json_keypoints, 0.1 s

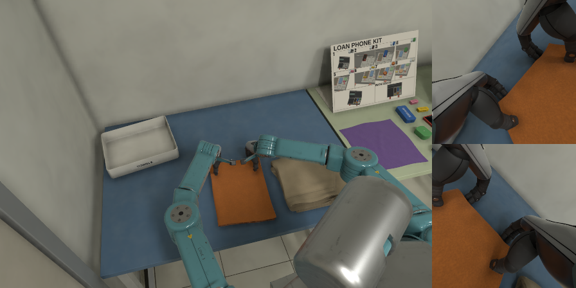R 684 -57 818, -4 0 -100, 99 -11 -4, 51, tips 15 13 124, 21 79 125, 4 79 125. L 719 83 817, -4 1 -100, -93 37 4, 51, tips 14 -13 124, 21 -78 125, 4 -79 125. Base. Camera 4 278 1781, 64 -18 -75, -33 -94 -6
{"right": {"points": [689.0, -57.3, 937.5, 648.9, -52.8, 819.0, 719.3, -60.6, 816.1], "thumb": [14.5, 13.2, 124.2], "index": [21.2, 79.1, 125.3], "middle": [4.1, 79.1, 125.1]}, "left": {"points": [724.2, 81.5, 937.0, 686.4, 96.3, 818.7, 752.0, 69.8, 815.6], "thumb": [14.4, -13.0, 124.3], "index": [21.0, -78.5, 125.0], "middle": [4.1, -79.2, 125.3]}, "base": [0.0, 0.0, 0.000]}

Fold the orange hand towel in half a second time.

{"right": {"points": [686.9, -57.4, 935.5, 651.1, -53.5, 816.8, 713.2, -60.4, 814.3], "thumb": [14.7, 17.0, 124.2], "index": [21.2, 74.1, 125.3], "middle": [4.1, 74.1, 125.1]}, "left": {"points": [721.8, 83.3, 934.1, 688.0, 96.6, 815.5, 746.0, 73.0, 812.8], "thumb": [15.5, -16.7, 124.3], "index": [21.0, -74.6, 125.0], "middle": [4.1, -74.2, 125.3]}}
